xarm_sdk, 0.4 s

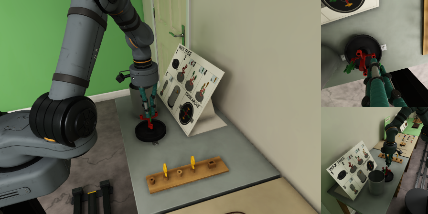R 428 215 907, 0 -1 -100, 48 -88 1, 14. Base. Camera 308 -492 1389, 20 82 -54, 96 -28 -7
arm.set_servo_cartesian([428.4, 214.9, 906.6, 179.6, 0.2, 28.8])
arm.set_gripper_position(95)
base.move(0.0, 0.0, 0.0)

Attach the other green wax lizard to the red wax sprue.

arm.set_servo_cartesian([429.5, 214.9, 903.3, 179.4, 1.4, 28.8])
arm.set_gripper_position(59)
base.move(0.0, -0.1, 0.0)
